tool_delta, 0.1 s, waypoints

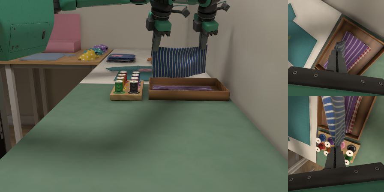R 44 124 1030, -11 92 38, 33 40 -86, 2. L 238 125 1106, 4 90 43, 34 39 -86, 3. Base. Camera 321, 0 29 96, 100 -1 0

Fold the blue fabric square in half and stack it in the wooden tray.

R508480509502503505498 L504493503501503507499 B500500500
